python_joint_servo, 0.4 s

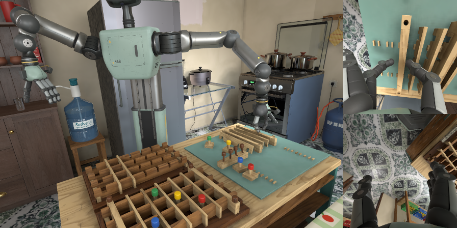R joints 133 45 -128 114 -73 24 63, 484 -268 349, 0 0 -100, 0 100 0, 126, tips 0 -75 145, 23 74 147, 0 74 147, -23 74 147. L joints 85 121 -121 90 -55 -1 -167, 79 715 75, -4 5 -100, 70 -71 -6, 25, tips 0 22 145, 23 -100 131, 0 -21 147, -23 -102 129. Torso joints 834. Base. Camera 1210 511 542, -92 -24 -32, -23 97 -6
right.servo_j([2.325, 0.787, -2.239, 1.991, -1.279, 0.425, 1.091])
right.gripper.move(0.126)
right.move_thumb(0.000, -0.075, 0.145)
right.move_index(0.023, 0.074, 0.147)
right.move_middle(0.000, 0.074, 0.147)
right.move_ring(-0.023, 0.074, 0.147)
left.servo_j([1.479, 2.110, -2.113, 1.564, -0.956, -0.013, -2.908])
left.gripper.move(0.025)
left.move_thumb(0.000, 0.022, 0.145)
left.move_index(0.023, -0.100, 0.131)
left.move_middle(0.000, -0.021, 0.147)
left.move_ring(-0.023, -0.102, 0.129)
torso.move(0.834)
base.move(0.000, 0.000, 0.000)

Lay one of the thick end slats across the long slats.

left.servo_j([1.479, 2.113, -2.112, 1.574, -0.957, -0.019, -2.902])
left.move_index(0.023, -0.104, 0.128)
left.move_middle(0.000, -0.021, 0.146)
